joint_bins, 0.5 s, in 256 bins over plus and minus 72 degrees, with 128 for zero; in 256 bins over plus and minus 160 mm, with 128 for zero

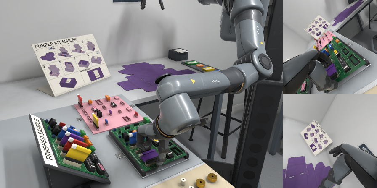R joints 49 74 -17 116 -110 93 -136, 508 -196 1239, 0 0 -100, 100 0 0, 96, tips 17 -13 122, 29 106 123, 6 107 125, -18 107 121. L joints -14 46 44 70 82 -92 -90, 288 665 894, 7 0 -100, -73 68 -5, 53, tips 16 -12 124, 27 -81 125, 6 -82 124, -13 -40 65. Torso joints 755. Base. Camera 159 1225 1342, 26 -88 -41, -96 -28 0

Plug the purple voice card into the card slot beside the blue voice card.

128 128 128 128 128 128 128 255 128 128 128 128 128 128 128 128 128 128 128 128 116 109 140 166 114 146 161 141 128 128 128 128 128 128 128 128 128 128 128 129 127 128 128 128
